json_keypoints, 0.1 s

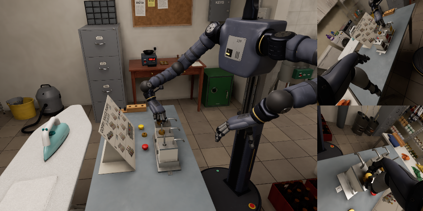R 497 -133 150, -1 -1 -100, -25 97 -1, 26, tips 14 26 124, 24 67 125, 7 68 125, -9 40 61, -21 40 55. L 420 381 327, 0 0 -100, -57 82 0, 96, tips 15 12 123, 21 -106 124, 4 -106 125, -13 -107 122, -28 -104 102. Base. Camera 934 839 807, -36 -81 -46, -91 41 -2
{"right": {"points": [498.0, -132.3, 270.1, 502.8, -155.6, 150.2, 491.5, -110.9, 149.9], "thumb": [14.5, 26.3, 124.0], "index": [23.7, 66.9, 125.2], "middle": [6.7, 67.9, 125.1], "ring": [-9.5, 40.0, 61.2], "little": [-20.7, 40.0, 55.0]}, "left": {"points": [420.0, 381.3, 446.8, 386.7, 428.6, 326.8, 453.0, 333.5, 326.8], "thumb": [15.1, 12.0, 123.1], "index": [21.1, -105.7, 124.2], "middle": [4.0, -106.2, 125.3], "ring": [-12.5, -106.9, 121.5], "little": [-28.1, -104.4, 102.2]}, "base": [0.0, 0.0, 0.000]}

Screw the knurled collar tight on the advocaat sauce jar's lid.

{"right": {"points": [497.1, -132.8, 269.3, 493.7, -148.6, 149.4, 499.2, -117.6, 149.3], "thumb": [16.8, 48.3, 117.1], "index": [21.9, 55.7, 122.2], "middle": [5.6, 56.2, 121.0], "ring": [-9.5, 40.0, 59.2], "little": [-20.7, 39.9, 53.2]}, "left": {"points": [419.5, 380.8, 447.1, 386.2, 428.3, 327.1, 452.6, 333.1, 327.1]}, "base": [-0.1, 0.0, 0.000]}
